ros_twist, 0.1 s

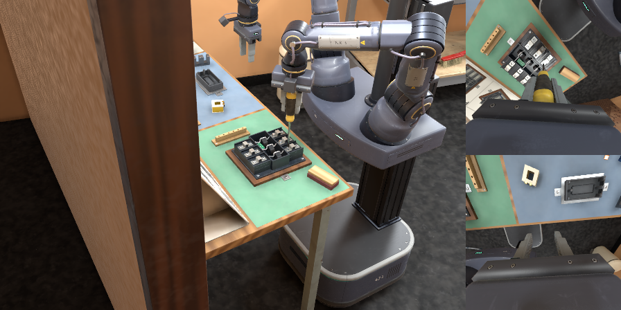R 339 -290 1028, 0 0 -100, 0 -100 0, 45. L 417 96 1067, 0 0 -100, -68 73 0, 29. Base. Camera 1146 1092 1915, -36 -67 -64, -88 48 0

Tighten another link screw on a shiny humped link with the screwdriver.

right_twist: {linear: {x: 0.000, y: 0.000, z: 0.000}, angular: {x: 0.00, y: 0.00, z: 0.00}}
right_gripper: {position: 0.045}
left_twist: {linear: {x: 0.000, y: 0.000, z: 0.000}, angular: {x: -0.01, y: 0.00, z: 1.96}}
left_gripper: {position: 0.000}
cmd_vel: {linear: {x: 0.000, y: 0.000}, angular: {z: 0.00}}
